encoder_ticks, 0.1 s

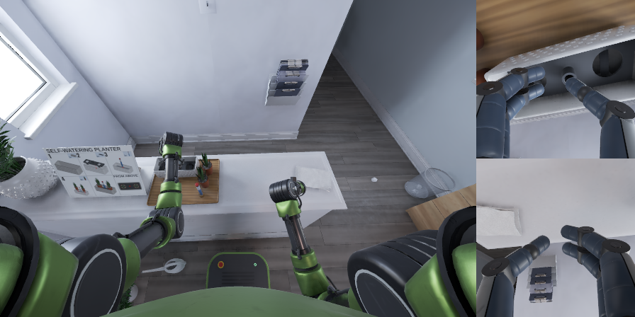R joints -14 -17 126 -46 -91 -73, 447 -226 170, 50 0 -87, 0 100 0, 13, tips 0 -16 145, 12 15 146, -12 15 146. L joints 7 19 82 -33 -83 -117, 603 344 115, 0 -4 -100, 32 95 -4, 25, tips 0 21 145, 12 -21 146, -12 -21 146. Torso joints 816. Base. Head 0 56. Camera 106 1 910, 56 0 -83, 0 -100 0
1884,1852,3483,1525,1012,1219,13,0,-16,145,12,15,146,-12,15,146,2132,2265,2977,1667,1109,719,25,0,21,145,12,-21,146,-12,-21,146,816,0,0,2048,2047,2685

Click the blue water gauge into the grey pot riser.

1884,1853,3482,1525,1012,1219,14,0,-16,146,12,15,146,-12,15,146,2087,2183,3143,1659,1025,684,26,0,22,145,12,-21,146,-12,-21,146,816,0,0,2048,2046,2685
